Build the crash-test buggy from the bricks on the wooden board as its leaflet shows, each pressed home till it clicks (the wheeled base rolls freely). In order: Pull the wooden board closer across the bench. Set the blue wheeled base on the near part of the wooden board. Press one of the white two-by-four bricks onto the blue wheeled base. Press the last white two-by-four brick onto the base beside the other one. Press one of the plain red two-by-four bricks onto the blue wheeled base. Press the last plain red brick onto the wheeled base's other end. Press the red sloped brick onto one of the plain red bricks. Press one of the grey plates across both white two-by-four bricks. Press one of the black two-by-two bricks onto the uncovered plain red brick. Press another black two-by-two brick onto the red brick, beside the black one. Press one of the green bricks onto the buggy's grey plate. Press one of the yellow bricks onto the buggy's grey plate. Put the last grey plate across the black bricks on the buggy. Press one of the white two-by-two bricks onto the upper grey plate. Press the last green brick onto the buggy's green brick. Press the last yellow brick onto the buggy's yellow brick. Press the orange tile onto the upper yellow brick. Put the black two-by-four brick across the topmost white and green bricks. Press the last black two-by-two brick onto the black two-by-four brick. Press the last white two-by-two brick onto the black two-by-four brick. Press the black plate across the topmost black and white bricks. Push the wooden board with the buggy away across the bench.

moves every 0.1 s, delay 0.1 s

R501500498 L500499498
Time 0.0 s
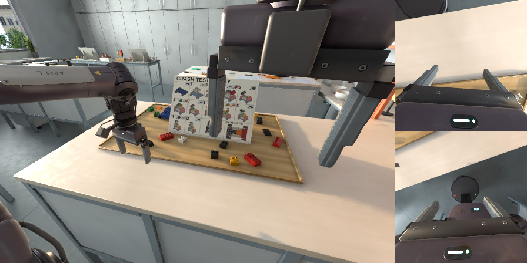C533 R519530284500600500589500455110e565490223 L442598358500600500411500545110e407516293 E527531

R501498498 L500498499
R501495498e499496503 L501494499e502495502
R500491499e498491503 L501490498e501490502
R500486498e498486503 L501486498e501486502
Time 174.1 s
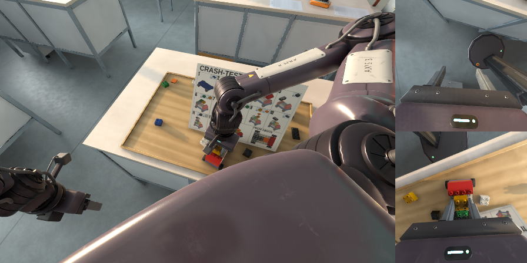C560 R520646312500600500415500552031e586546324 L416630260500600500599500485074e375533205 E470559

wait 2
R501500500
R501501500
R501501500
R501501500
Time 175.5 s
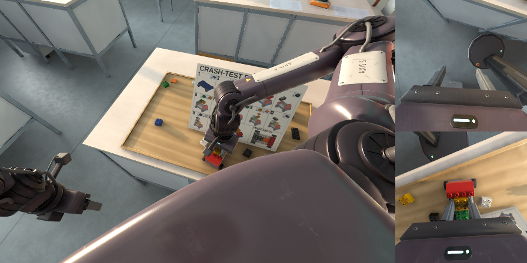C560 R520651312500600500415500552031e585548325 L416630260500600500599500485074e375533206 E470559

hold
hold
hold
hold
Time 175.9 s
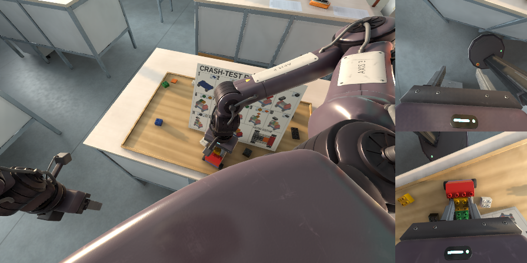C560 R520651313500600500415500552031e585548326 L416631260500600500599500485074e375533206 E470559

hold
hold
hold
R500504500
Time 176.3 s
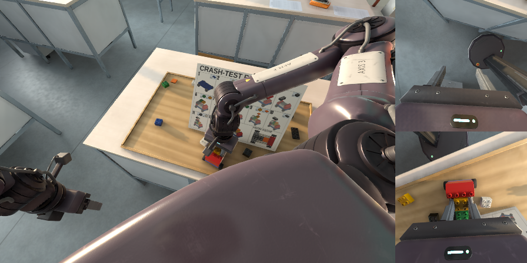C560 R520651313500600500415500552031e585548325 L416630260500600500599500485074e375533206 E470559

R499501500500500500511
R499500500
hold
hold
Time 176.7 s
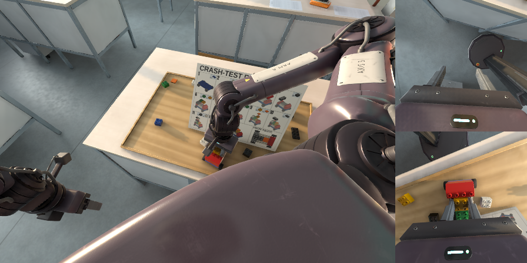C560 R520651312500600500415500552036e584548325 L416630260500600500599500485074e375533206 E470559

hold
R501498498
hold
hold
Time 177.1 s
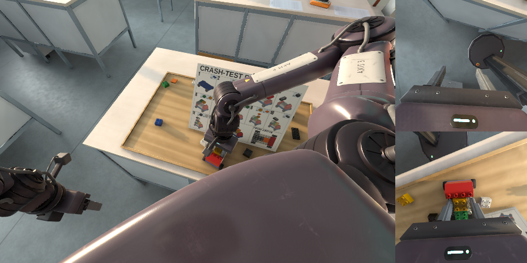C560 R520651312500600500415500552042e585548325 L416630259500600500599500485074e375533205 E470559

hold
R500488499
R500475500500500500538
R496465501
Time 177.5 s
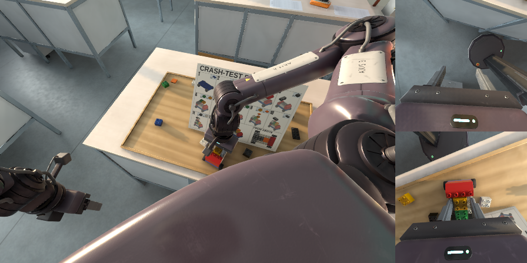C560 R520649312500600500415500552042e585548324 L416630259500600500599500485074e375533205 E470559

R492459503500502500500
R487454506500503500500e493478502
R482452508500503500500e487472505
R480451510500504500500e484464503
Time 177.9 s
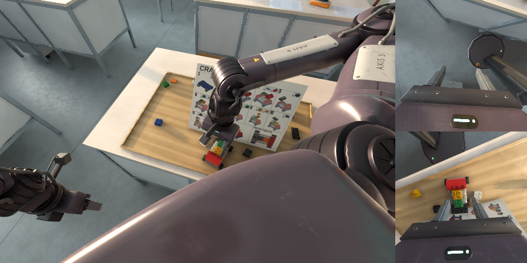C560 R516631314499600500416500554060e586541324 L416630260500600500599500485074e375533205 E470559

R480451510499504500500e483457499
R483452512499504500500e485456493
R486452516500505500500e487457489
R491455524500506500500e491464487
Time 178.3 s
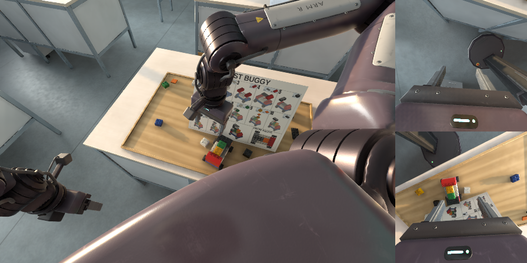C560 R508611319499600499419500559080e580524322 L416631259500600500599500485074e376533205 E470559

R497460532500506500500e494470486
R505468539500505500500e496480489
R511475544500505500500
R515482547500505500500
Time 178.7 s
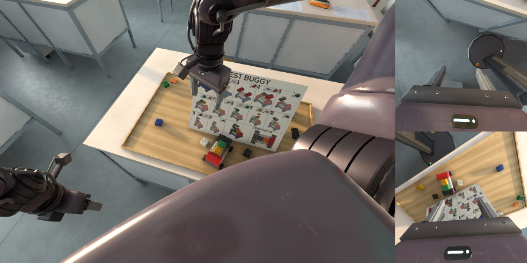C560 R506593333499600499425500566080e578511317 L416631260500600500599500485074e376533206 E470559

R519487548500504500500
R522492547501504499500
R524496546501504499500e491497503
R524499546501504500500
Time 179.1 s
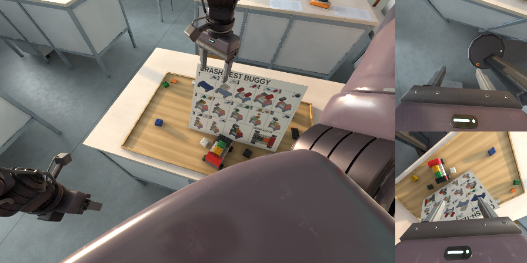C560 R514586354499600499429500571080e578511316 L416631259500600500599500485074e375533205 E470559

R525501546501504500500
R527506545501504499500
R528511544501504499500
R528517541501505500500
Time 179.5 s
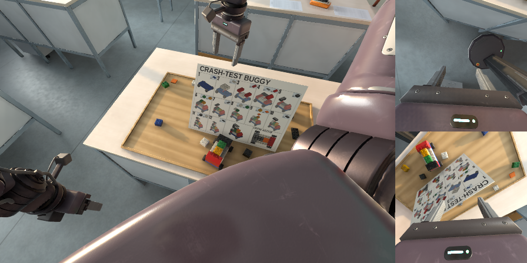C560 R525587375499600499434500575080e574511319 L416631259500600500599500485074e375533205 E470559

R529523538501505500500
R529530532501505499500
R529536525501505499500
R527542518500505500500e497530514
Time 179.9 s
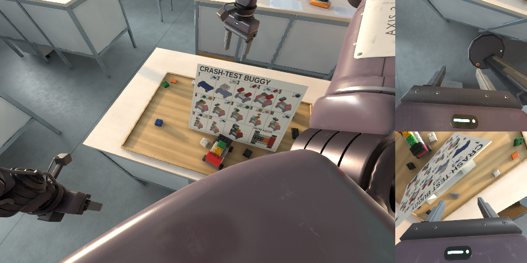C560 R537596392499600499440500580080e568517324 L416631259500600500599500485074e375533205 E470559

R526546512500505500500e501534513
R524549506501505499500e505532509
R521549501501505499500e509532505
R519549496501505500500e509532504
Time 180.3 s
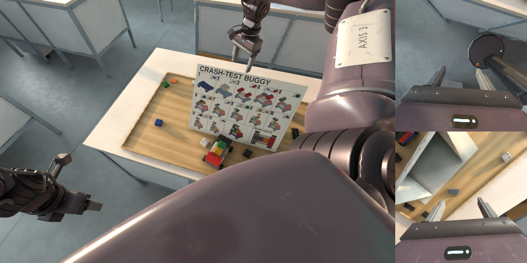C560 R548616398500600499446501584080e570530328 L416631259500600500599500485074e375533205 E470559

R518549493501504500500e509532502
R516548491501504500500e510531500
R515547490500504500500
R513541491500503500500
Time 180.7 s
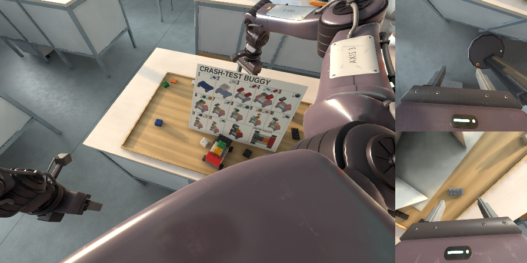C560 R556638397500600499452501588080e575543329 L416631259500600500599500485074e375533205 E470559

R511533492501502500500
R507523494501502500500
R504515495
R502506497
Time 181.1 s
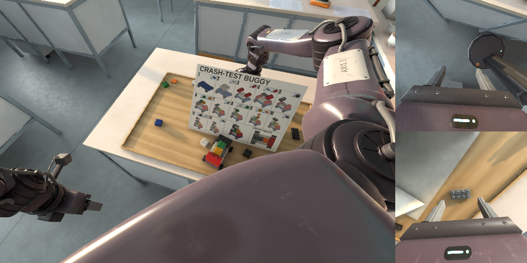C560 R561654394500600499456501590080e577550328 L416631259500600500599500485074e375533205 E470559

hold
hold
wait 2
R499498497
hold
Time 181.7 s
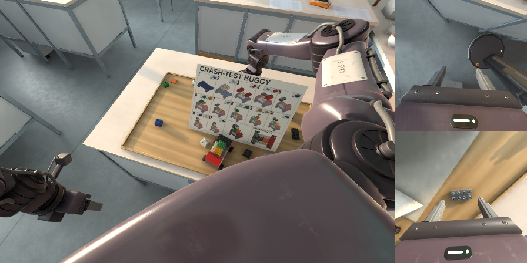C560 R562656394500600500456500590080e577551328 L416631259500600500599500485074e375533205 E470559

hold
hold
R499507497
R499515497
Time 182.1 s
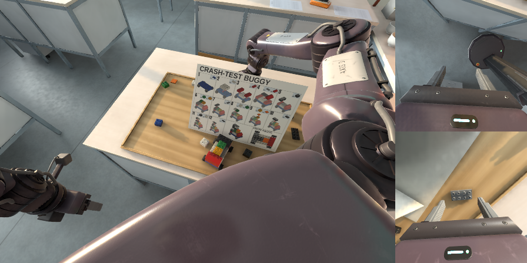C560 R561656393500600500456500590080e577551328 L416631259500600500599500485074e375533205 E470559

R499518497
R499517498
R499514498
R499510498500500500471
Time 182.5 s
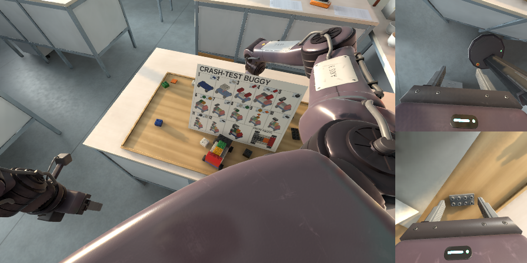C560 R561665393500600499456501590080e575555329 L416631259500600500599500485074e375533205 E470559

R499505498
R500501498
R500500498
hold
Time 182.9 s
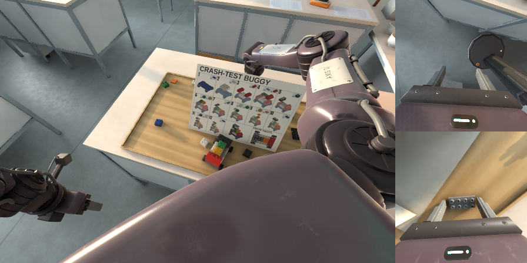C560 R561667393500600499456501590067e573557329 L416631259500600500599500485074e375533205 E470559

hold
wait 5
R500487498
R500475499
R498465501500501500500
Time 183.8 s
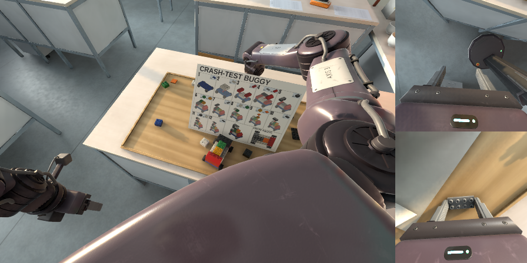C560 R561665392500600499456501590063e574556329 L416631259500600500599500485074e375533205 E470559

R496460503500503500500
R493454507500506500500
R490452510500508500500
R488451512500508500500
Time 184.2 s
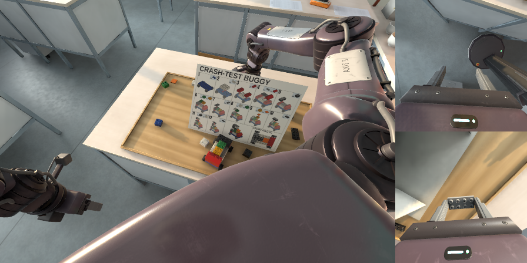C560 R559648395500600500460500592063e577549328 L416631259500600500599500485074e375533205 E470559

R488450512500508500500
R489450512499508500500
R489451511499508500500
R486451509500509499500e467480507
